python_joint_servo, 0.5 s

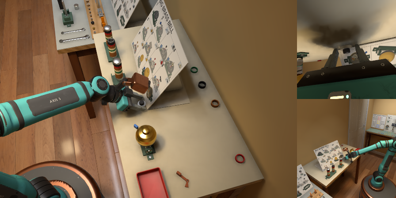R joints -13 -15 131 -56 32 77, 612 23 17, 71 -30 -64, 39 92 0, 53. Camera 266 -535 959, 33 48 -81, 82 -57 0
arm.servo_j([-0.224, -0.261, 2.293, -0.983, 0.565, 1.337])
arm.gripper.move(0.053)

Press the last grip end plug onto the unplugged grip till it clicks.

arm.servo_j([-0.226, -0.264, 2.296, -0.996, 0.567, 1.347])
arm.gripper.move(0.024)
